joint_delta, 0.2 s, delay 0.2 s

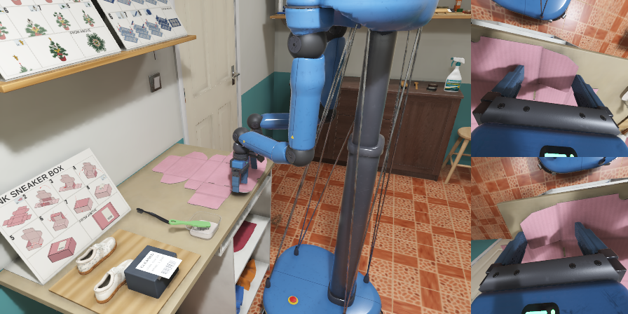R joints -22 -7 96 -9 -93 19, 372 -136 36, 1 -16 -99, -5 99 -16, 94. L joints -27 -6 96 -8 -94 30, 361 107 36, -1 16 -99, -5 99 16, 94. Torso joints 795. Base. Camera -153 1226 807, 38 -80 -46, -91 -41 -3

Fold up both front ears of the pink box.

R611478579674484402462 L602461596661516407462 B500500500
